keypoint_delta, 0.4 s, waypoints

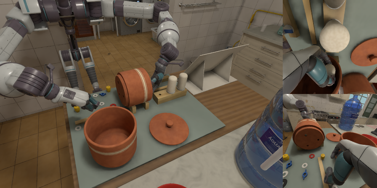R -249 527 527, 6 93 37, 98 1 -19, 22, tips 24 29 133, 25 88 135, 8 54 93. L 51 540 686, -56 17 -81, 12 -95 -28, 42, tips 21 -27 153, 29 -88 154, 6 -89 154. Base. Camera 656, 1 64 77, 100 -2 0

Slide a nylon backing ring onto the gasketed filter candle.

R455551502482519399491517430t500500500i500501501m500500501 L500500500498514504502486496t502471492i499519495m501511496 B500500500
